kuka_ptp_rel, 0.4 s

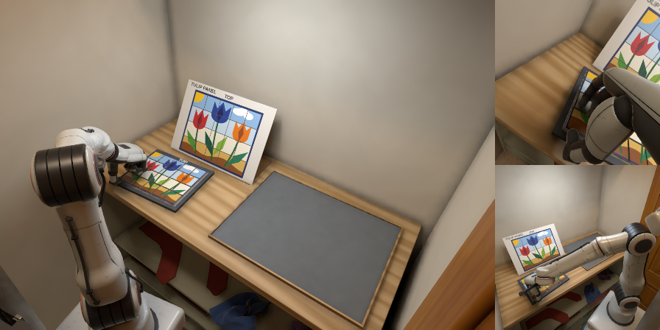R joints -43 0 121 -53 40 71, 499 324 28, 2 13 -99, 100 -9 1, 30, tips 23 30 158, 23 102 160, 9 62 105, -14 57 93, -31 56 84. Torso joints 357. Base. Camera -213 -435 858, 73 28 -62, 39 -92 4

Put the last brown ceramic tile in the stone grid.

PTP_REL {A1 2.03, A2 -3.57, A3 0.13, A4 3.15, A5 2.07, A6 -6.44}
GRIP(44.8)
SET_thumb({thumb_x 1.1, thumb_y -7.7, thumb_z 12.5})
SET_index({index_x 0.6, index_y 4.8, index_z 12.5})
